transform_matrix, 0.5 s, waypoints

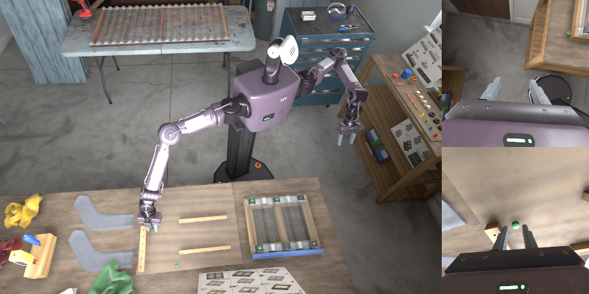R 258 -763 35, 22 -14 -97, 54 84 0, 30. L 355 386 204, 35 -11 -93, -34 -94 -1, 62. Base. Camera 802 -670 1404, -50 28 -82, 46 89 2
right matrix: -0.812 0.542 0.217 0.258 0.523 0.840 -0.140 -0.763 -0.259 0.000 -0.966 0.035; gripper: 0.030
left matrix: 0.873 -0.336 0.354 0.355 -0.316 -0.942 -0.115 0.386 0.372 -0.012 -0.928 0.204; gripper: 0.062
base: 0.000 0.000 0.000

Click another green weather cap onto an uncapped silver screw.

right matrix: -0.815 0.543 0.205 0.258 0.527 0.840 -0.131 -0.764 -0.243 0.001 -0.970 0.025
left matrix: 0.872 -0.336 0.356 0.355 -0.317 -0.942 -0.111 0.387 0.372 -0.016 -0.928 0.204
base: 0.000 0.001 0.000
